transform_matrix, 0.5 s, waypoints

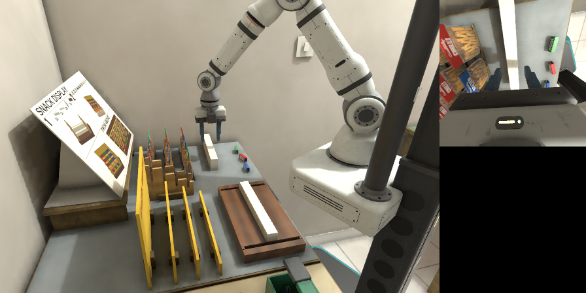R 485 272 93, 0 0 -100, -47 -88 0, 50. Base. Camera -288 836 537, 70 -55 -45, -62 -79 0
matrix: 0.884 -0.468 -0.002 0.485 -0.468 -0.884 0.000 0.272 -0.002 0.001 -1.000 0.093; gripper: 0.050
base: 0.000 0.000 0.000

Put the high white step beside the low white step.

matrix: 0.883 -0.469 0.000 0.485 -0.469 -0.883 0.000 0.273 0.000 0.000 -1.000 0.041
